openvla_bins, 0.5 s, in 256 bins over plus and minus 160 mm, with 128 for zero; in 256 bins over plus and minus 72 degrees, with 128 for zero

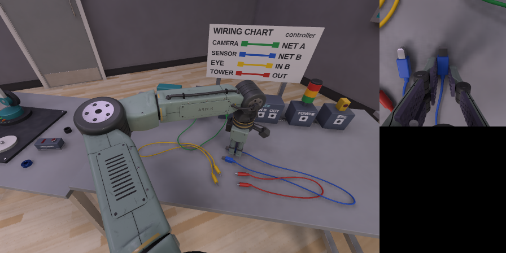R 174 84 647, 6 67 74, 41 -70 59, 16. Base. Camera 506, 0 -76 -65

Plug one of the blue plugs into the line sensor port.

128 128 129 128 128 128 17 128 128 128
